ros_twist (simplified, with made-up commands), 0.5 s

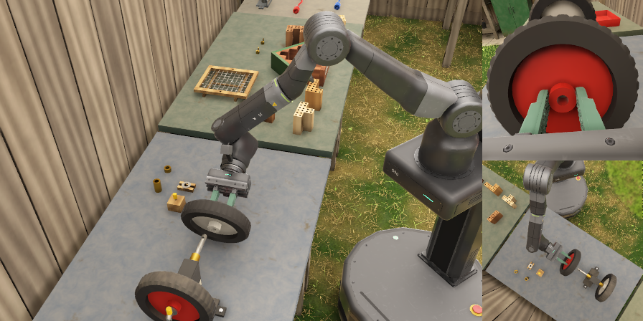R 727 -147 118, 72 65 -27, 67 -74 0, 31. Camera 1122 668 1086, -38 -65 -66, -85 52 -3

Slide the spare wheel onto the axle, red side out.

twist: {linear: {x: 0.045, y: 0.021, z: 0.012}, angular: {x: 0.32, y: -0.36, z: 0.00}}
gripper: {position: 0.000}
